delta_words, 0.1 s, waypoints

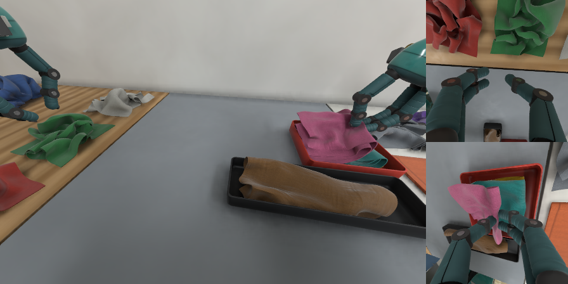R 306 160 272, -30 95 5, 94 30 -18, 0, tips 0 -9 146, 12 9 146, -12 7 146. L -306 115 246, 0 100 -1, 17 1 99, 27, tips 0 23 146, 12 -22 146, -12 -21 146. Base. Head 12 38. Camera 248, 0 62 79, 100 0 0

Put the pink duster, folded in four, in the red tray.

R right 19 down 17 near 4 tipnear 1 tipright 5 close 1t500516492i500488495m500488495 L down 1 open 1t500501500i500500500m500500500 B500500500 E502499
